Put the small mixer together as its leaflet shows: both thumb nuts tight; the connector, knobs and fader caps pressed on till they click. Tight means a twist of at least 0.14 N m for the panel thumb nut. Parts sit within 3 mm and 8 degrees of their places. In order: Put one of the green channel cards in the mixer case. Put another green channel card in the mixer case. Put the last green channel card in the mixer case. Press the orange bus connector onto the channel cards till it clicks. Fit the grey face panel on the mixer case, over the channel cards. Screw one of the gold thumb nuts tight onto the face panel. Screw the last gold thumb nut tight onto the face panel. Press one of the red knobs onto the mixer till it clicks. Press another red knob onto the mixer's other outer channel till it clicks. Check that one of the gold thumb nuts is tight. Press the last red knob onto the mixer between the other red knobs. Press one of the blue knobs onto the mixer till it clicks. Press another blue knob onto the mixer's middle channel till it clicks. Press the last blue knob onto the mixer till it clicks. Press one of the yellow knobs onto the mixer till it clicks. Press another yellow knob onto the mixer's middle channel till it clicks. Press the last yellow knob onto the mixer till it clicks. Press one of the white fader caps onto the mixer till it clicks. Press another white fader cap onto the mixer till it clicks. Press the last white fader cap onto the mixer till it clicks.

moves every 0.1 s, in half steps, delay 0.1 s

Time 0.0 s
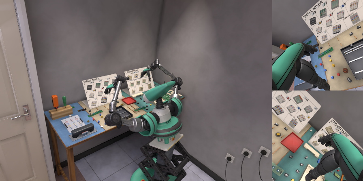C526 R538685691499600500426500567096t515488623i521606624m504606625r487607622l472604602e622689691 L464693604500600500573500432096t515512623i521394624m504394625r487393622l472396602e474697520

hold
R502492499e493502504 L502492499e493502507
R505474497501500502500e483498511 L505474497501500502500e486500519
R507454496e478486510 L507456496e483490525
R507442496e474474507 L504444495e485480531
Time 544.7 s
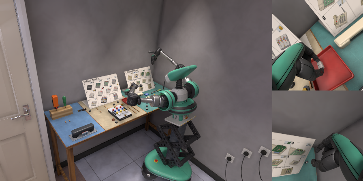C526 R565679802500600500480500598011t515529625i515565626m506543574r490540566l478539559e640671747 L500751702500600500557500418009t515471625i515438626m507455562r490458556l478459551e507696596

L502504499e500492504
L501510497
L501518497
L499528498
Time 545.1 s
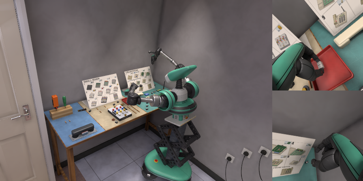C526 R565678802500600500480500598011t515529625i515565626m506543574r490540566l478539559e640671747 L500752702500600500557500418009t515471625i515438626m507455562r490458556l478459551e507695596

L499532498
L501532497
L502524499
L502516499
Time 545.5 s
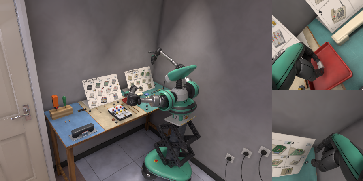C526 R565679802500600500480500598011t515529625i515565626m506543574r490540566l478539559e640671747 L500758702500600500557500418009t515471625i515438626m507455562r490458556l478459551e507697597

L500506500
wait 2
Lt500495499i501505499
L500500500t500499500i500500501
L500498500t500501500i500499500
L500498500t500502500i500499500
L500494500t500502500i500498499
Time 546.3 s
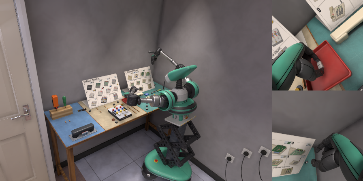C526 R565679802500600500480500598011t515529625i515565626m506543574r490540566l478539559e640671747 L500759702500600500557500418011t515472625i515437627m507455562r490458556l478459551e507698597

L500486500t500503500i499497500
L500474500500508500500t500504500i499495500m500501504r500500503l500500502
L500468500500520500500t500501500i500496500r500501504l500501503
L500476500500548500500i500498499m500501508r500503504l501502506
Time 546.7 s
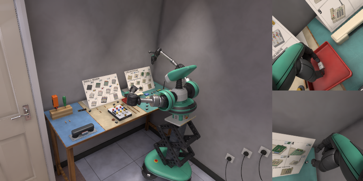C526 R565679802500600500480500598011t515529625i515565626m506543574r490540566l478539559e640671747 L500757702500600500555500417016t515475625i515433626m507455563r490458557l478459551e507697596

L500490500500576500500m499500505r500501505l500501504
L499500498499590498500m499500504r500501504l500500503
L499500498500592500500m500500502r500500504l500500502
L500500500500596500500m500500502r500500502e492506529
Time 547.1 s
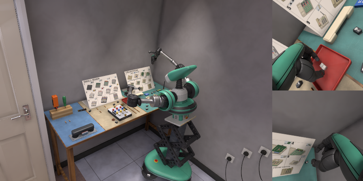C526 R565679802500600500480500598011t515529625i515565626m506543574r490540566l478539559e640671747 L501754702500600499513499401016t515475625i515431625m506456570r490460563l478460557e508698594

L501500502502600499500m500500502r500500502l501500501
L501500502501602497500m500500502l501500501
L503500501499600498500m500500502
L503510501499580498500l500501501e494506568
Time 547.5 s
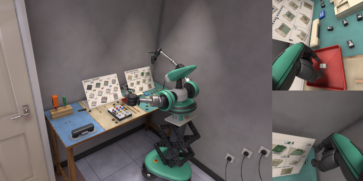C526 R565679802500600500480500598011t515529625i515565626m506543574r490540566l478539559e640671747 L501754702499600500448499414016t515475625i515431625m506457573r490460566l479460558e506700602

L503524501499550498500
L500528500500522500500
L501522497
L499512498
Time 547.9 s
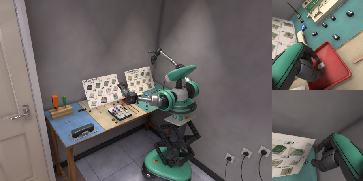C526 R565679802500600500480500598011t515529625i515565626m506543574r490540566l478539559e640671747 L501758702500600500419500441016t515475625i515431625m506457574r490460566l479461559e505702612

hold
hold
hold
Lt500495499i500504500
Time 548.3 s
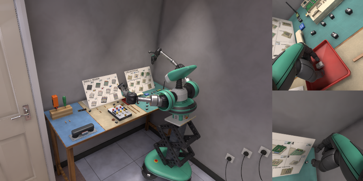C526 R565679802500600500480500598011t515529625i515565626m506543574r490540566l478539559e640671747 L501759702500600500419500441016t515475625i515431625m506457574r490460566l479461559e505702612

Lt500493499i500505500
Lt500494500i500505500
Li500505500
Lt500497500i501505500
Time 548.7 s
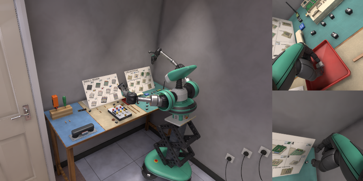C526 R565679802500600500480500598011t515529625i515565626m506543574r490540566l478539559e640671747 L501759702500600500419500441007t515469624i515436625m506457574r490460566l479461559e505702612

Lt500496500i501505500
Lt500495500i501505500
Lt500499500i500502500
Lt500495498i500505498m500500499r500500499l500500499
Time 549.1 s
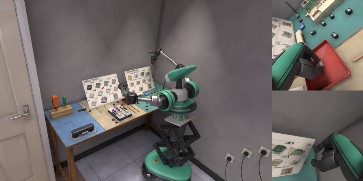C526 R565679802500600500480500598011t515529625i515565626m506543574r490540566l478539559e640671747 L501759702500600500419500441003t515466625i516440626m506456574r490460566l479461559e505702612

Lt501492497i501509497m500500497r500500497l501500497
L502496499i501508497
L502488499t501491497i502509497m500500497r500500497l501499497
L499474498m500500497r500500497l501499497
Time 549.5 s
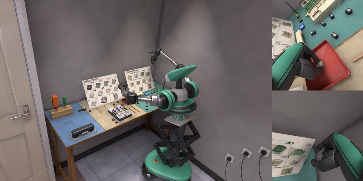C526 R565679802500600500480500598011t515529625i515565626m506543574r490540566l478539559e640671747 L501759702500600500419500441002t515466624i516441625m506456571r490460563l479461557e505702612

L500454496m500500497r500500497
L497438485m500500497r500500497l500500498
L493432457
L489444424499498498500m500500497r500499497l500500498e507482434
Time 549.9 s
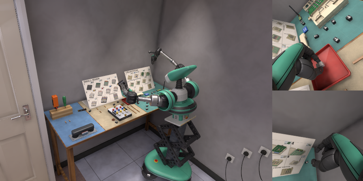C526 R565679802500600500480500598011t515529625i515565626m506543574r490540566l478539559e640671747 L500749700500600500419500441002t515466624i517441625m506456568r490460560l479460554e505700611

L484466398499496498500
L483488385499496498500m500500497l500499499
L482498380500496500500
L480500382500496500500m500499498r499499499l500499499
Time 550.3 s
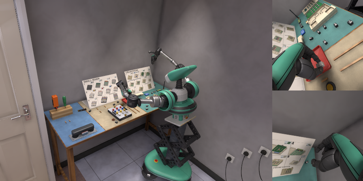C526 R565679802500600500480500598011t515529625i515565626m506543574r490540566l478539559e640671747 L497743680500600500420500439002t515466624i517441625m507456564r490459557l479460552e508699594

L480500382497496499500
L483500382497496499500
L483500382499496498500r500498499l500499500
L483500382499496498500
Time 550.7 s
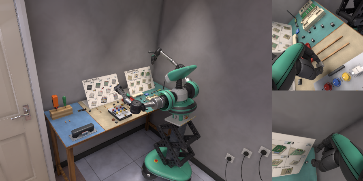C526 R565679802500600500480500598011t515529625i515565626m506543574r490540566l478539559e640671747 L493743656499600500422500437002t515466624i517441625m507455563r490459556l478459551e515702576

L482500383499496498500
L481500390497496499500
L484500405e536514460
L489500424497498499500e528514470
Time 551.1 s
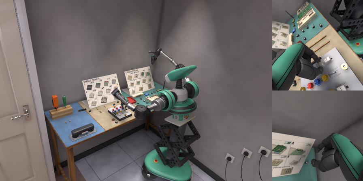C526 R565679802500600500480500598011t515529625i515565626m506543574r490540566l478539559e640671747 L490743634500600500424500435002t515466624i517441625m507455563r490457556l478458551e525705563

L493500449e519510481
L495498470e510502489
L497500488500500500500e502500496
L500500496e502502499
